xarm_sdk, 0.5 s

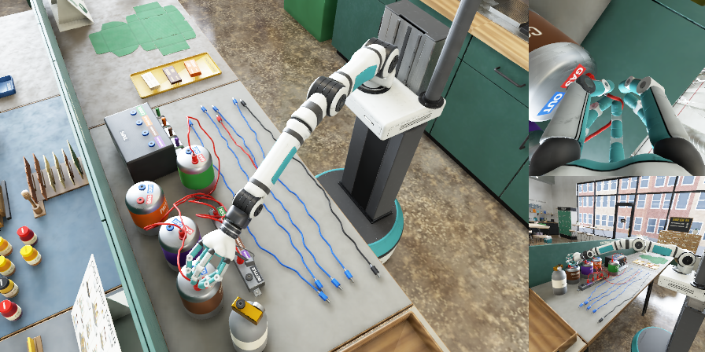R 940 388 227, 82 36 -45, 54 -22 81, 23, tips 0 -21 147, 18 -6 146, 12 16 146, -11 15 146, -19 0 146. Base. Camera 1008 910 1285, -30 -56 -78, -88 47 0
arm.set_servo_cartesian([940.4, 388.3, 227.5, 119.0, -22.0, 101.9])
arm.set_gripper_position(125)
arm.move_thumb(0.0, -20.8, 146.8)
arm.move_index(18.1, -6.2, 146.3)
arm.move_middle(11.7, 16.1, 146.2)
arm.move_ring(-11.0, 14.6, 145.5)
arm.move_little(-19.1, -0.5, 145.7)
base.move(0.0, 0.0, 0.0)

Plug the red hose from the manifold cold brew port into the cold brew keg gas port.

arm.set_servo_cartesian([904.5, 373.9, 230.5, 119.1, -21.9, 101.9])
arm.set_gripper_position(169)
arm.move_thumb(0.0, -22.1, 146.9)
arm.move_index(21.6, -7.5, 147.0)
arm.move_middle(13.2, 18.2, 146.3)
arm.move_ring(-15.0, 20.1, 146.9)
arm.move_little(-23.7, -11.0, 146.9)
base.move(-0.1, 0.0, 0.0)
